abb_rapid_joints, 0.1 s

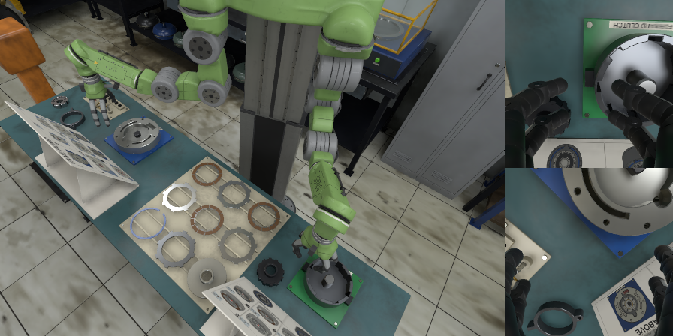R joints 81 -6 77 40 125 142 17, 153 -644 110, 0 0 -100, 89 45 0, 126, tips 18 -74 147, 18 74 147, -18 74 147, -18 -74 147. L joints 13 -24 80 58 117 150 -6, 456 286 101, 0 1 -100, 34 94 1, 43, tips 18 30 146, 18 -29 147, -18 -29 147, -18 29 147. Torso joints 778. Base. Camera 827 187 917, -60 -17 -78, -33 94 5
T_ROB_R: MoveAbsJ [80.9,-6.4,77.1,39.5,124.7,142.1,17.1], vmax, fine, tool0;
T_ROB_R: g_MoveTo 126.1;
T_ROB_R: Set_thumb [18.5,-73.9,146.7];
T_ROB_R: Set_index [18.4,73.7,146.7];
T_ROB_R: Set_middle [-18.4,73.7,146.7];
T_ROB_R: Set_ring [-18.4,-73.7,146.7];
T_ROB_L: MoveAbsJ [13.2,-23.7,79.7,58.0,117.4,150.5,-5.6], vmax, fine, tool0;
T_ROB_L: g_MoveTo 43.0;
T_ROB_L: Set_thumb [18.4,29.8,146.3];
T_ROB_L: Set_index [18.4,-29.2,146.8];
T_ROB_L: Set_middle [-18.4,-29.2,146.8];
T_ROB_L: Set_ring [-18.4,29.3,146.8];
Set_torso [777.5];
Set_base [0.0,0.0,0.0];

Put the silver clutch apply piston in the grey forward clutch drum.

T_ROB_R: MoveAbsJ [80.8,-6.2,76.0,40.4,124.5,142.3,17.0], vmax, fine, tool0;
T_ROB_R: Set_index [18.4,73.6,146.7];
T_ROB_R: Set_middle [-18.4,73.6,146.7];
T_ROB_R: Set_ring [-18.4,-73.6,146.7];
T_ROB_L: MoveAbsJ [3.2,-23.9,78.9,58.8,117.9,150.5,4.5], vmax, fine, tool0;
T_ROB_L: g_MoveTo 43.2;
T_ROB_L: Set_thumb [18.4,30.3,146.0];
T_ROB_L: Set_index [18.4,-29.7,147.0];
T_ROB_L: Set_middle [-18.4,-29.7,147.0];
T_ROB_L: Set_ring [-18.4,29.7,147.0];
Set_torso [779.8];
Set_base [-0.1,0.2,0.0];
